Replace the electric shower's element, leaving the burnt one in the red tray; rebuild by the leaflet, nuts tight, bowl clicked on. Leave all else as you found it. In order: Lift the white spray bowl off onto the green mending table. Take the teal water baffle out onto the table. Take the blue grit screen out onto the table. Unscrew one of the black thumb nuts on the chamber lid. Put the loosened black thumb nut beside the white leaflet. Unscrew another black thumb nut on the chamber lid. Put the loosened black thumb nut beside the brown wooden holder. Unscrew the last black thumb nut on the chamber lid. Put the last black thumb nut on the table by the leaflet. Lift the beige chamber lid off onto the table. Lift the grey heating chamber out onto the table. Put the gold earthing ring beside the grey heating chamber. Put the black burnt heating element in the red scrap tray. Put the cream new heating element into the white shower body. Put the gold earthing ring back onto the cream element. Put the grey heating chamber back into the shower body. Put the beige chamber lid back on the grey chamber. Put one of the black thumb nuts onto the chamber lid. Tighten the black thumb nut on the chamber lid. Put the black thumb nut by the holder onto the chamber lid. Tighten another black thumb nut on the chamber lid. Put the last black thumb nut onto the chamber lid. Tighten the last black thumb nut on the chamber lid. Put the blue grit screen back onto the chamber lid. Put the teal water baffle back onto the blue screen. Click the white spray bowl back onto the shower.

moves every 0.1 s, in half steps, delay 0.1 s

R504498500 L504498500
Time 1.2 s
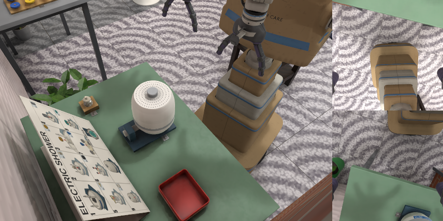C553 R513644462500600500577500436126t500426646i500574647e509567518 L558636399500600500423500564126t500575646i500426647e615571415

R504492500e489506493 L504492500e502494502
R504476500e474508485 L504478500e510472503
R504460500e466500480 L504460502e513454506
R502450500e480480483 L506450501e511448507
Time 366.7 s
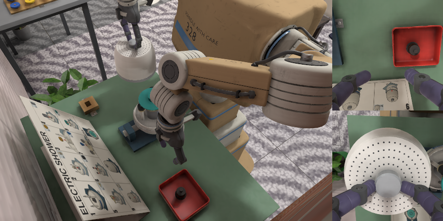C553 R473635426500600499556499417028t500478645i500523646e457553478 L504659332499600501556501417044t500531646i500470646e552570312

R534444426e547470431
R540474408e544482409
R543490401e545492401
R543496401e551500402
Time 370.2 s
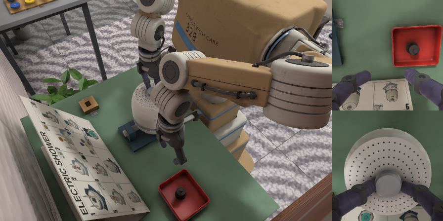C553 R490656385500600500556500417028t500478645i500523646e470565433 L504659332499600501556501417044t500531646i500470646e552570312

R503512504i500451469
R504516502
R504518502t500535482i500450467
R503518504t500536480i500449466
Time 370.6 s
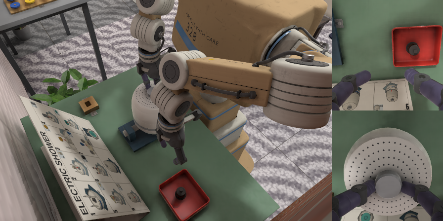C553 R490656385500600500556500417028t500478644i500522645e469565433 L504659332499600501556501417044t500531646i500470646e552570312

Rt500537479i500448465
Rt500538479i500448464
Ri500447463
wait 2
R503508504
R503498504
R505492505
R505488505
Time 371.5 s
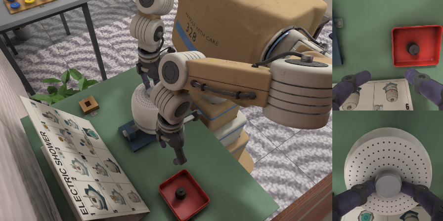C553 R490656385500600500556500417028t500478644i500522645e469565433 L504659332499600501556501417044t500531646i500470646e552570312

hold
Ri500448464
hold
Rt500537479i500449465
hold
R505494505t500536480i500450466
R505498505
hold
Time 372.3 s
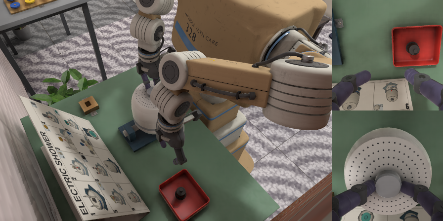C553 R490656385500600500556500417028t500478645i500522645e469565433 L504659332499600501556501417044t500531646i500470646e552570312

hold
R503498504t500520492i500470487
Rt500500499i500499500
Rt500498500i500502500
R503500504t500496500i500504500
R503500504t500493500i500508500
Rt500491501i500509501
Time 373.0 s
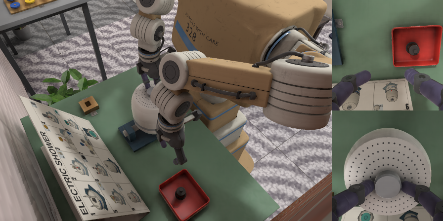C553 R490656385500600500556500417036t500473645i500526646e469566433 L504659332499600501556501417044t500531646i500470646e552570312

Rt500494501i500506501
Rt500498501
hold
hold
R500480502t500490500i500512500
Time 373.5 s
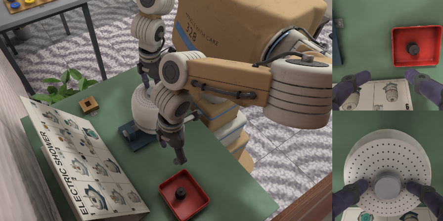C553 R490656385500600500556500417049t500467646i500532647e469566433 L504659332499600501556501417044t500531646i500470646e552570312

R500462504i500514500
R488446513i500509500
R473442525
R446462544i500499500
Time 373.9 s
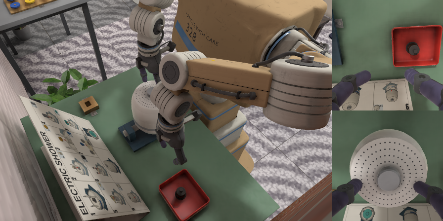C553 R489649386500600500556500417070t500458646i500544647e470562436 L504659332499600501556501417044t500531646i500470646e552570312

R424486559e458486561
R413494566
R415496566
R417496564
